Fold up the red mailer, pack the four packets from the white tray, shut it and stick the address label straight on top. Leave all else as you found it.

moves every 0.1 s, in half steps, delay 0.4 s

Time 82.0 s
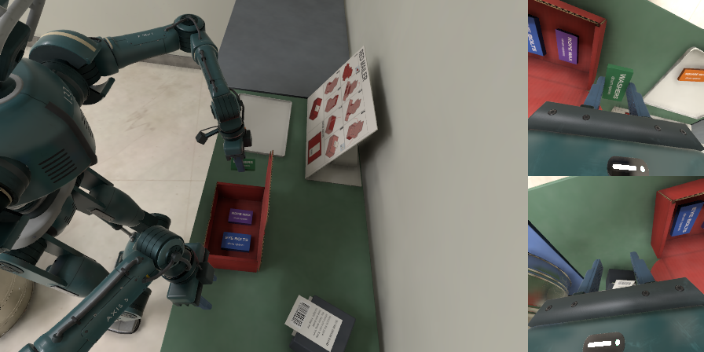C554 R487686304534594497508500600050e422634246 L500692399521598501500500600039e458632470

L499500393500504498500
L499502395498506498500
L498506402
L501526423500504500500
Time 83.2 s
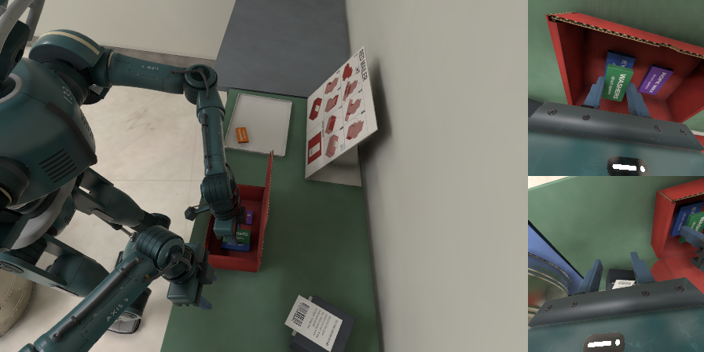C554 R487686304534594497508500600050e422634246 L499707350520598499508500600039e471640423

hold
L500500500500500500510
hold
hold
hold
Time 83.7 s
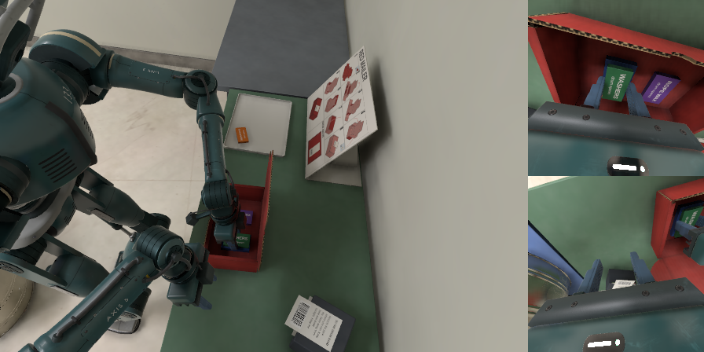C554 R487686304534594497508500600050e422634246 L499714350521598498508500600039e470644422

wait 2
L500454500
L500410502
L501394510e504442520
L499414522e503448526
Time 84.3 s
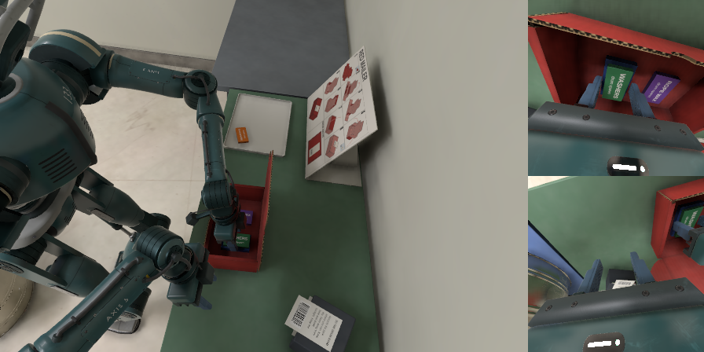C554 R487686304534594497508500600050e422634246 L499714350521598498508500600049e470644422

L502440548500498500500e500462548
L501470576e497484575
L502490598500496502500e491492592
L501498609500494500500
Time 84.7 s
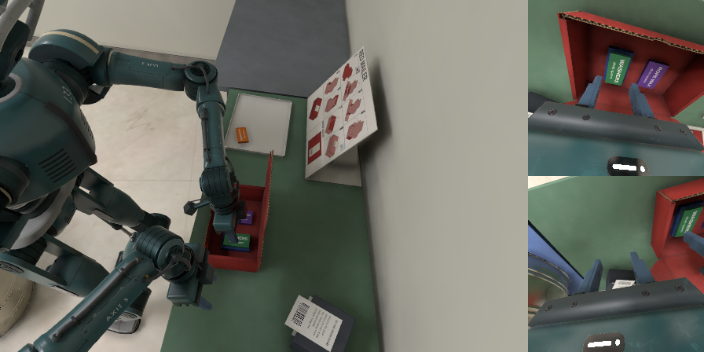C554 R487686304534594497508500600050e422633246 L499702350521598498508500600049e471637425

L500506611502494500500
L501506609
L501506607500496502500
L501504607500494502506e458496588
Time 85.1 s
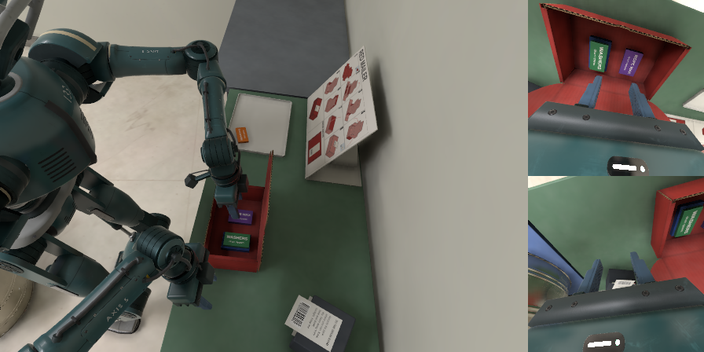C554 R487686304535594497508500600050e422633246 L499691365521598498506501600049e470631439

L501504605500492500500
L500504601502490500516
L500506599502488500500
L500506595500486500516
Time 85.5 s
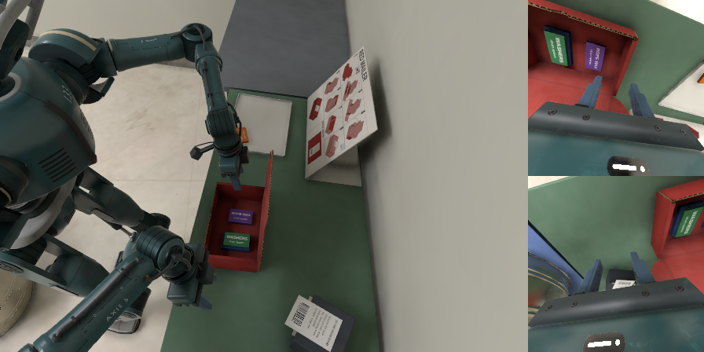C554 R487686304534594497508500600050e422633246 L499692389521598499503500600049e464632460

L499508589500484502500
L498510585500484502518e453500546
L498516585502484500500e453502542
L499524589502486500500e451506542
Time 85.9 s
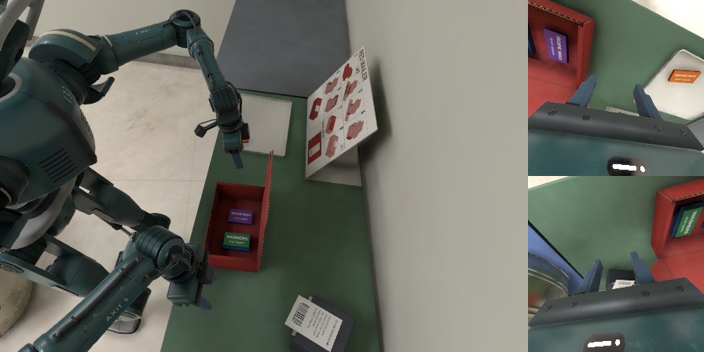C554 R487686304534594497508500600050e422633246 L499693411521598501496500600065e453632477

L499538589500492500500e448510539
L501544589500496500500
L499552593
L498552585
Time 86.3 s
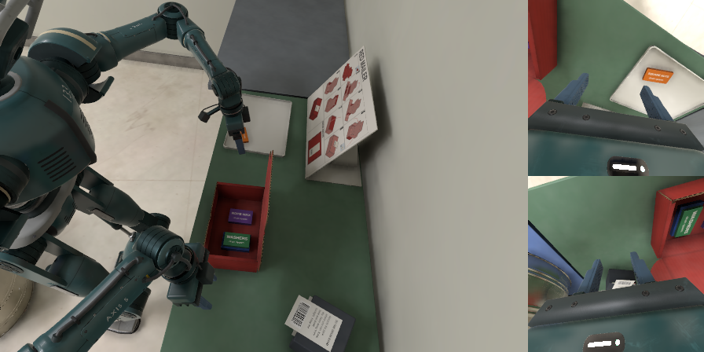C554 R487686304534594497508500600050e422633246 L499694427520598502486501599092e442633487

L499534555
L498512520
hold
hold
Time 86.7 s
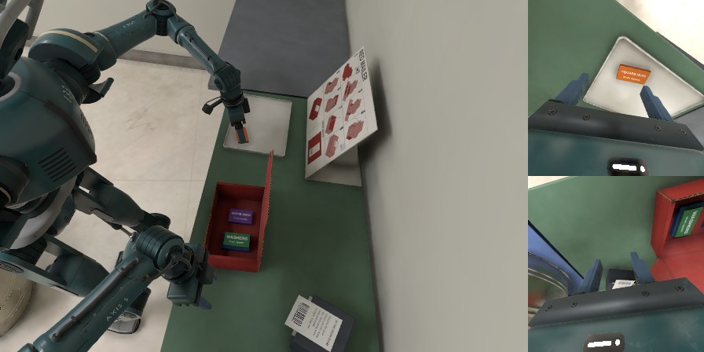C554 R487686304534594497508500600050e422633246 L498704448520598504480500598092e431635495

hold
hold
hold
L502500498
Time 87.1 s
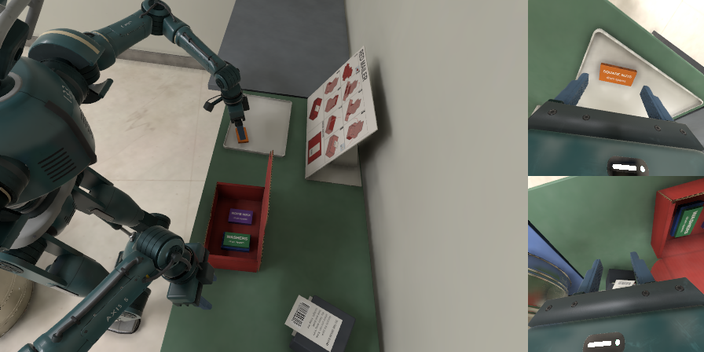C554 R487686304534594497508500600050e422633246 L498709456520598504480500598092e428636497

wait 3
L500516502
L500532502
L500542502
L500538502
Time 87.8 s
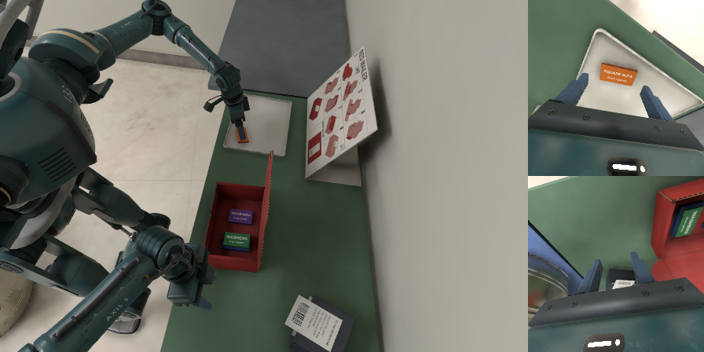C554 R487686304534594497508500600050e422633246 L498709455520598504480500598092e428636496

L500524502
hold
hold
L500500502500498500470
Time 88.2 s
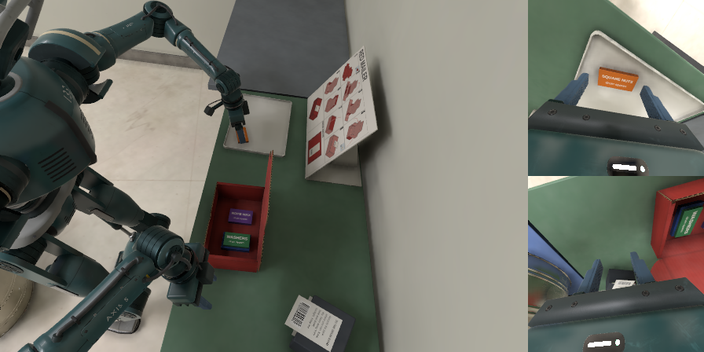C554 R487686304534594497508500600050e422633246 L498714456520598504481500598092e429638496

hold
L500500500500500500500
hold
hold
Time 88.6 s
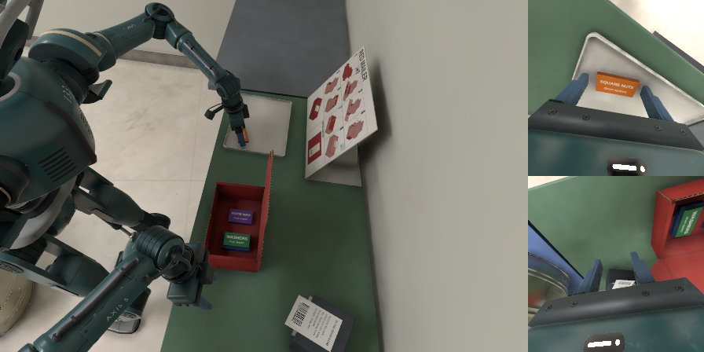C554 R487686304534594497508500600050e422633246 L498717456520598504480500598092e430639496

hold
hold
hold
L500472498
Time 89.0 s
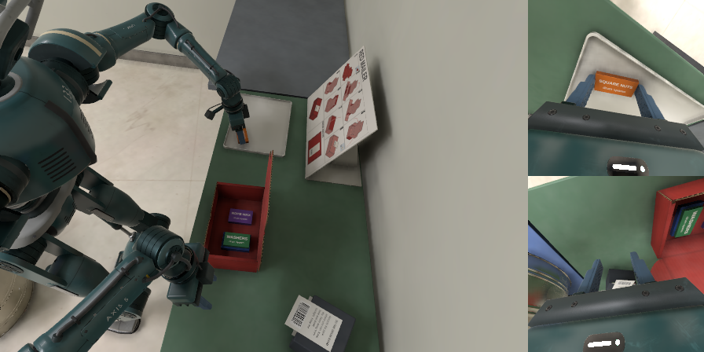C554 R487686304534594497508500600050e422633246 L498717456520598504480500598071e430639496

L499444492
L500426470
L500424448e521476491
L502426431500502500500
L501436425500504500500
L500454417500508500500
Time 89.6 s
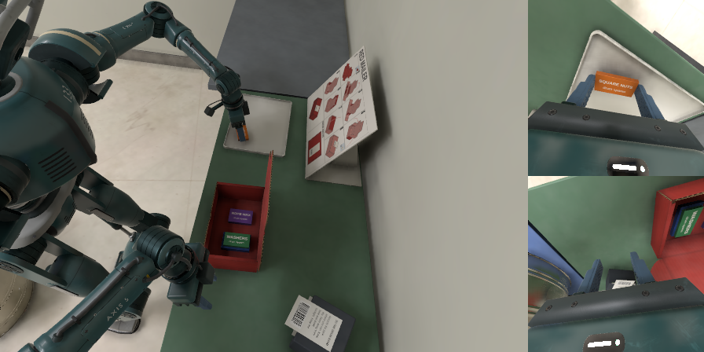C554 R487686304534594497508500600050e422633246 L498711455520598504480500598071e429637496

L501470409500512500500
L502486401500514500500
L503496397500516500500
L503500395500516500500e563494438
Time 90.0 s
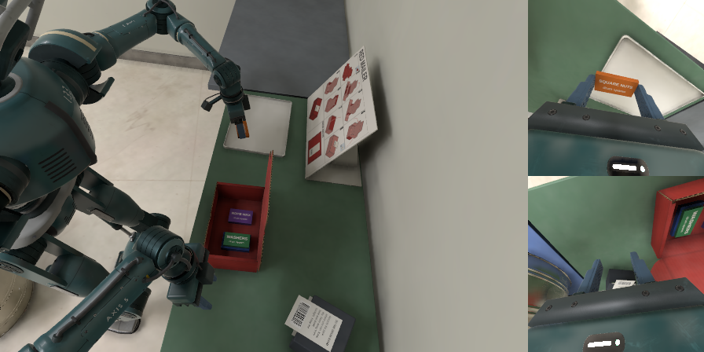C554 R487686304534594497508500600050e422633246 L498698444520598504481500598071e434633493

L501500397498516500500e557492437
L501500397498514500500e554494431
L501500395500512500500
L503498393500510500500
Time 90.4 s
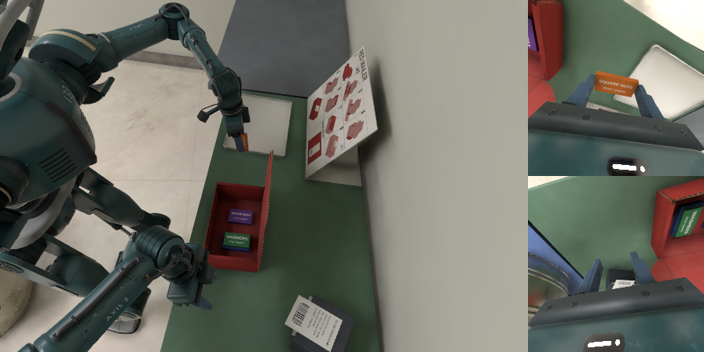C554 R487686304534594497508500600050e422633246 L499692422521598502491500600071e447632483

L503500395498508500500
L504504399498506500500
L502508405500506498500
L501528423500506498500e522510431
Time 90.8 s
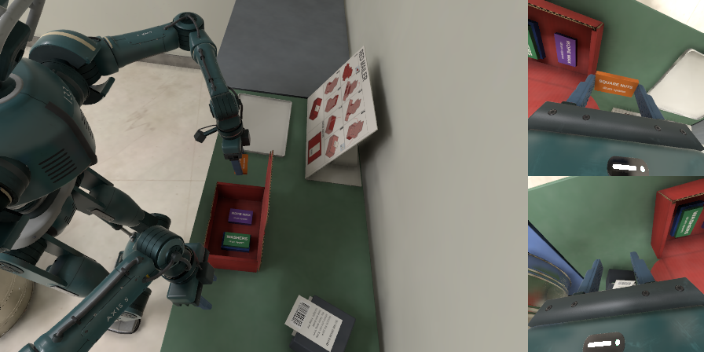C554 R487686304534594497508500600050e422634246 L499693403520598500500500600071e459631468

L502552447
L505576475
L503590492
L502574500
